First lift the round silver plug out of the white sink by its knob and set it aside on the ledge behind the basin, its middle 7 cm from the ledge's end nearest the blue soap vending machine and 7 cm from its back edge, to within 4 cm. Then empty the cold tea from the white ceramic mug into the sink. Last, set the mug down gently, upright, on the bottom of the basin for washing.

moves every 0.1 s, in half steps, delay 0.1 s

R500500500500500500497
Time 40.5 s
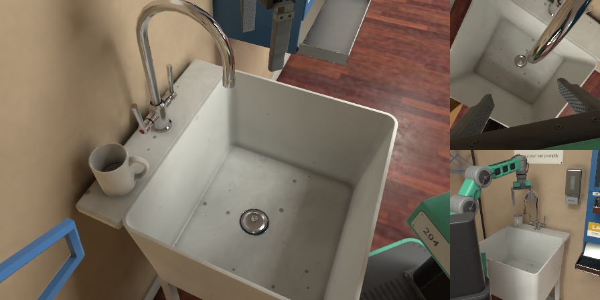C551 R514596385500600500466500594110e594537344

R502504499499502503500
R507514495501504504490
R511526492501506509500
R515538487501506512500
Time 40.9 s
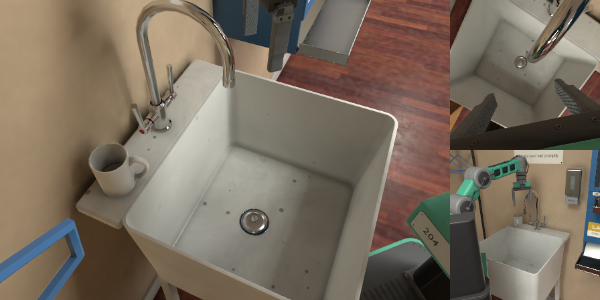C551 R515599385497600500468499595100e596541343

R518544487499508513500
R518550487499510513491
R515554487499510513500
R515560487499510513500
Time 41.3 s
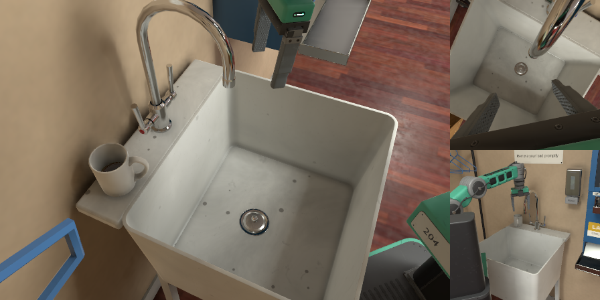C551 R518608382487599501474496597091e605551338

R514562485499512513500
R513570484497514514493
R512588486499518516500
R513608491500520517493
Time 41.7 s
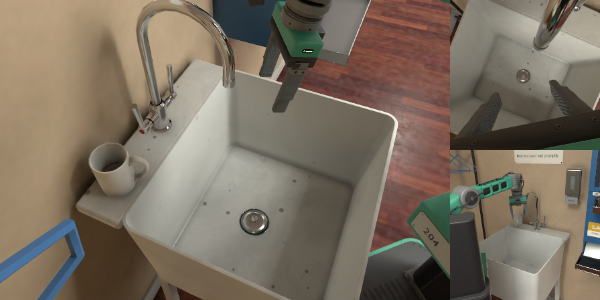C551 R521622379477597502485495599084e614559331

R511618492501522516500
R507618493500522514495
R501618494499522513500
R498616497499520513495
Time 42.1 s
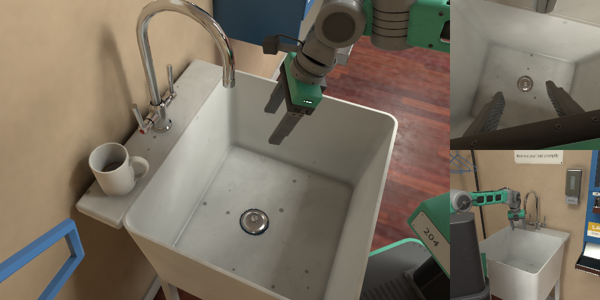C551 R522646378468595506500494600072e620560327

R496616498500520510500
R494616499500520510495
R490618500498522508500
R488618501500520507496
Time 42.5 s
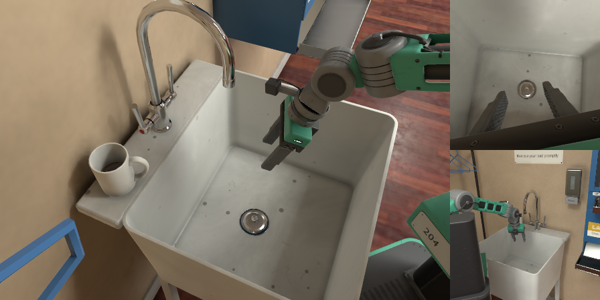C551 R521669378463592510515495599062e615561330

R487618502500520507500
R488618504498520508495
R488616504498520508500
R488616504498522508496
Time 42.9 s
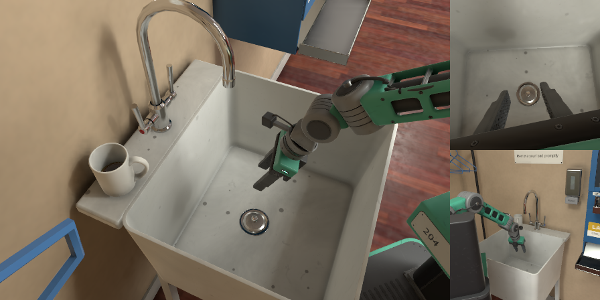C551 R519693379461591514528497596053e604567336

R487618502500522507500
R487616502500520507496
R488612501500516507500
R493606500500514507500
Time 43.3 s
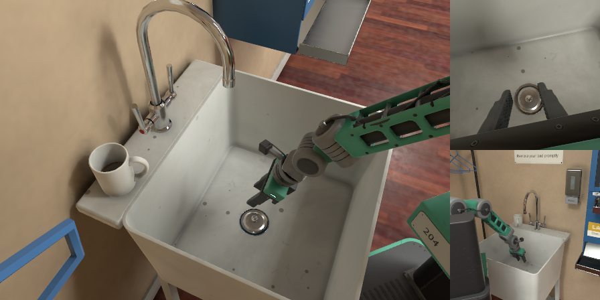C551 R516719380459589520542499591045e592580341

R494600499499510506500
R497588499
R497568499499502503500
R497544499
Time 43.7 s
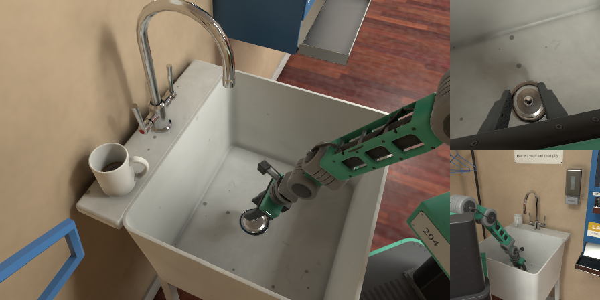C551 R515733380459589521545500589045e586593344

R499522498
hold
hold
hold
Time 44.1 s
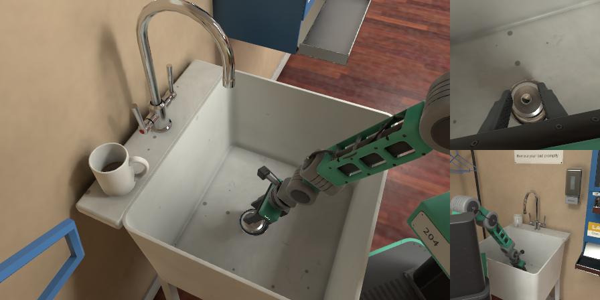C551 R515736380458588521546500589045e585595344

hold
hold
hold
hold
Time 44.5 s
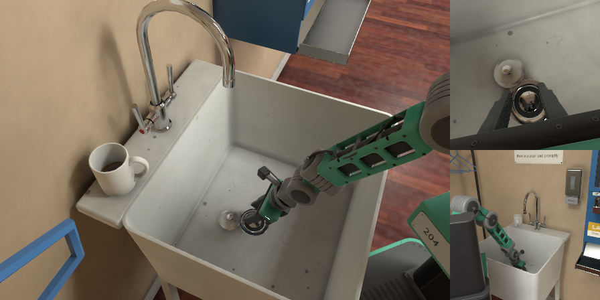C551 R515736380458588521546500589045e585595344

hold
R481500501
R458498500500498500500e472506505
R431498502500494500500e455506509
R418498501500492500500
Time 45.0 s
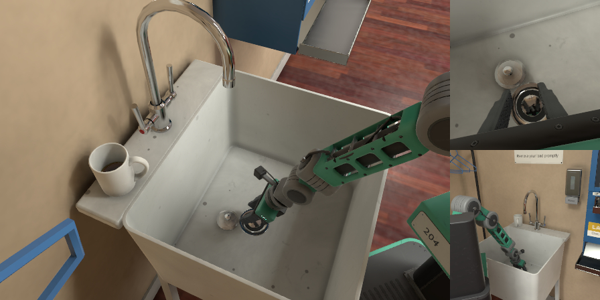C551 R510736380458588521545500589045e580596345

R431512502500494500500
R452524501500496500460
R478532500500498500460
R493530500501498502460
